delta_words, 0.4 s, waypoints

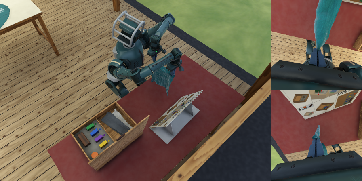R 241 1150 944, 0 100 1, -78 1 -63, 2. L 111 1155 1097, 1 100 1, -76 1 -64, 2. Base. Camera 1485, -3 82 57, 100 3 0

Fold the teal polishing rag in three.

R right 0 tipaway 0 close 2 L right 0 tipaway 0 close 2 B477437501
